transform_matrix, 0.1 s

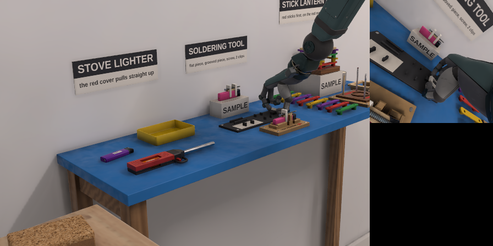R 578 152 8, 4 5 -100, 98 20 5, 12, tips 17 28 106, 18 66 107, 6 43 74. Base. Camera -535 919 391, 88 -39 -29, -41 -91 -4
matrix: -0.199 0.979 0.045 0.578 0.979 0.196 0.055 0.152 0.045 0.055 -0.997 0.008; gripper: 0.012; thumb: 0.017 0.028 0.106; index: 0.018 0.066 0.107; middle: 0.006 0.043 0.074
base: 0.000 0.000 0.000

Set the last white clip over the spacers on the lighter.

matrix: -0.196 0.980 0.045 0.578 0.980 0.193 0.055 0.151 0.045 0.055 -0.998 0.006; thumb: 0.018 0.028 0.106; index: 0.018 0.066 0.108; middle: 0.006 0.043 0.073
